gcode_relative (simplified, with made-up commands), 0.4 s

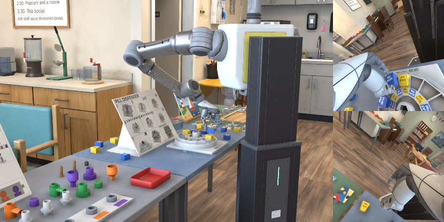R 486 -239 203, 0 0 -100, -72 -69 0, 35, tips 13 15 134, 16 86 135, 7 47 80, -11 43 71. L 305 62 98, 0 0 -100, 43 90 0, 18, tips 15 -26 134, 17 -72 135, 7 -48 68, -11 -46 60. Base. Camera -1527 1078 600, 90 -38 -20, -39 -92 0

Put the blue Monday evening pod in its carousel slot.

T2 G91 G1 X1.0 Y0.6 Z-11.7 A0.0 B0.1 C1.3 S2.7
